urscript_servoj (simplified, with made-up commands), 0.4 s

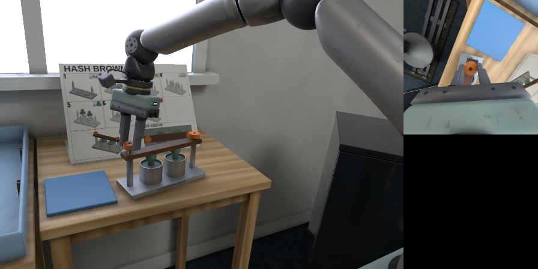R joints -11 49 26 70 -10 65 -88, 596 312 132, -9 15 -98, 86 52 0, 30. Torso joints 473. Base. Camera -61 488 421, 81 -46 -36, -46 -88 8
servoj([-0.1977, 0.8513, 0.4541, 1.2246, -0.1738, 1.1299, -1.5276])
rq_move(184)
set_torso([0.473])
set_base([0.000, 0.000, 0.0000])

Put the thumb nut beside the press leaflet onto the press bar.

servoj([-0.1980, 0.8563, 0.4530, 1.2272, -0.1752, 1.1230, -1.5280])
rq_move(253)
